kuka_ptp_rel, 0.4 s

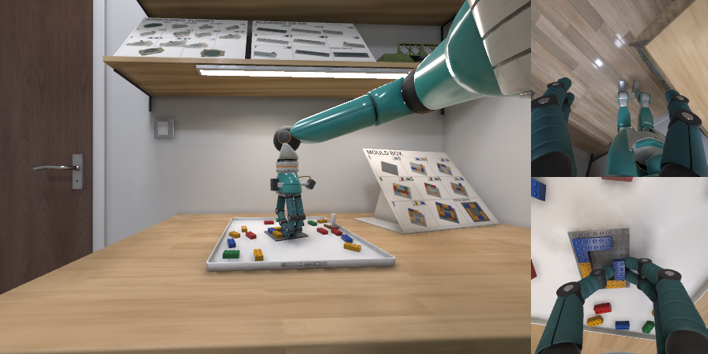R joints 100 104 -85 109 101 -75 -130, 439 -438 26, -2 0 -100, -91 40 2, 13, tips 0 -16 145, 12 14 147, -12 14 147. L joints 138 69 -85 103 -63 95 -26, 470 156 219, 0 0 -100, 0 -100 0, 126, tips 0 75 145, 12 -74 147, -12 -74 147. Torso joints 385. Base. Head -46 0. Camera 158 -65 162, 70 -72 0, -72 -70 0

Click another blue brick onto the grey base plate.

R: PTP_REL {A1 -0.42, A2 -0.15, A3 -0.10, A4 0.05, A5 -0.20, A6 0.49, A7 0.10}
R: GRIP(0.0)
L: PTP_REL {A1 -0.03, A2 -0.10, A3 -0.03, A4 -0.13, A5 -0.02, A6 0.01, A7 -0.04}
